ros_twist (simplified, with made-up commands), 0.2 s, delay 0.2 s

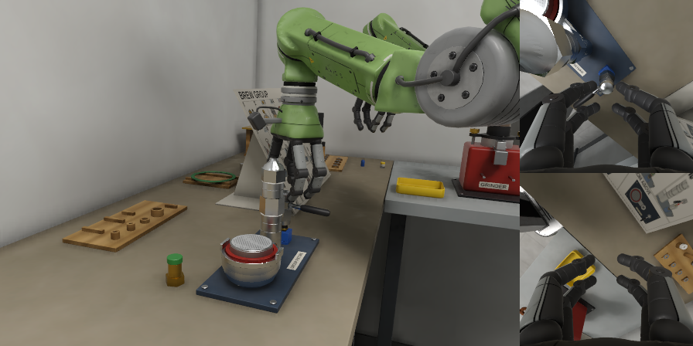R 404 -424 170, 0 0 -100, 90 -43 0, 31, tips 18 -23 146, 18 24 147, -18 24 147, -18 -24 147. L 340 92 101, 0 0 -100, 89 -45 0, 26, tips 18 21 146, 18 -21 146, -18 -17 145, -18 17 145. Base. Camera -9 682 287, 57 -79 -22, -81 -59 3

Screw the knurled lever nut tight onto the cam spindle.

right_twist: {linear: {x: 0.002, y: 0.000, z: -0.001}, angular: {x: 0.00, y: 0.00, z: 0.00}}
right_gripper: {position: 0.031}
right_thumb: {thumb_x: 0.000, thumb_y: 0.000, thumb_z: 0.000}
right_index: {index_x: 0.000, index_y: 0.000, index_z: 0.000}
right_middle: {middle_x: 0.000, middle_y: 0.000, middle_z: 0.000}
right_ring: {ring_x: 0.000, ring_y: 0.000, ring_z: 0.000}
left_twist: {linear: {x: 0.035, y: 0.008, z: 0.000}, angular: {x: 0.01, y: 0.00, z: 2.06}}
left_gripper: {position: 0.028}
left_thumb: {thumb_x: 0.000, thumb_y: 0.000, thumb_z: 0.000}
left_index: {index_x: 0.000, index_y: 0.000, index_z: 0.000}
left_middle: {middle_x: 0.000, middle_y: 0.000, middle_z: 0.000}
left_ring: {ring_x: 0.000, ring_y: 0.000, ring_z: 0.000}
cmd_vel: {linear: {x: 0.000, y: 0.000}, angular: {z: 0.00}}
